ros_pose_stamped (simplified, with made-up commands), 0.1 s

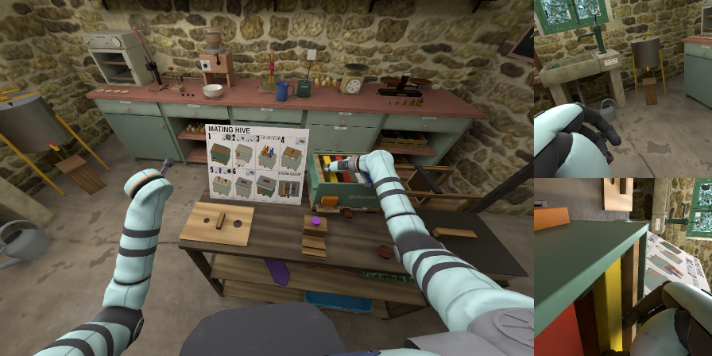R 617 -342 1048, 70 -9 -71, 14 99 1, 11, tips 12 23 104, 13 57 105, 6 37 53. L 497 301 1135, 57 -5 -82, -19 -98 -7, 23, tips 14 -14 91, 14 -64 91, 5 -36 62. Base. Head -6 45. Camera 76 -10 1567, 70 -8 -71, -11 -99 0
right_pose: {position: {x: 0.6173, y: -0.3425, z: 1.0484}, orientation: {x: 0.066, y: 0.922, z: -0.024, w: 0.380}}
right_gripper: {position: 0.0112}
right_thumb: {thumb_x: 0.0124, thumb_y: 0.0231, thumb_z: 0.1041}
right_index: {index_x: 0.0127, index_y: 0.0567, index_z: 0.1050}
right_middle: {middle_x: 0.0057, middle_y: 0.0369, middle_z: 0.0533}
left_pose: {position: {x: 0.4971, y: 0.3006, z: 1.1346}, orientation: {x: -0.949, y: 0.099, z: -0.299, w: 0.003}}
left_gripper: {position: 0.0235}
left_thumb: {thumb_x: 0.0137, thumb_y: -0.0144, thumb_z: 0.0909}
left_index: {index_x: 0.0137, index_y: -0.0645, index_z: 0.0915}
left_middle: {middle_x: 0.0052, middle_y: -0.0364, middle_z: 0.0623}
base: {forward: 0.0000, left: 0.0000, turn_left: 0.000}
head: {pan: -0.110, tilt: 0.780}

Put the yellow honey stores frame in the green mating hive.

right_pose: {position: {x: 0.6171, y: -0.3426, z: 1.0492}, orientation: {x: 0.066, y: 0.922, z: -0.024, w: 0.380}}
right_gripper: {position: 0.0000}
right_thumb: {thumb_x: 0.0134, thumb_y: 0.0301, thumb_z: 0.1021}
right_index: {index_x: 0.0137, index_y: 0.0497, index_z: 0.1030}
right_middle: {middle_x: 0.0057, middle_y: 0.0379, middle_z: 0.0533}
left_pose: {position: {x: 0.4968, y: 0.3006, z: 1.1348}, orientation: {x: -0.949, y: 0.099, z: -0.299, w: 0.003}}
left_gripper: {position: 0.0236}
left_thumb: {thumb_x: 0.0137, thumb_y: -0.0143, thumb_z: 0.0909}
left_index: {index_x: 0.0129, index_y: -0.0654, index_z: 0.0921}
left_middle: {middle_x: 0.0052, middle_y: -0.0364, middle_z: 0.0624}
base: {forward: 0.0000, left: -0.0001, turn_left: 0.000}
